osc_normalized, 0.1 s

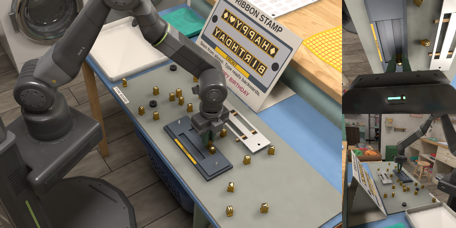R 291 -465 69, -1 0 -100, 91 -41 -1, 15. Base. Camera -471 -849 1072, 57 39 -72, 56 -83 -1

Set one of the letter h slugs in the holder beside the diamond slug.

[0.001, -0.004, -0.018, -0.010, -0.007, -0.001, 1.00, 0.000, 0.000, 0.000]
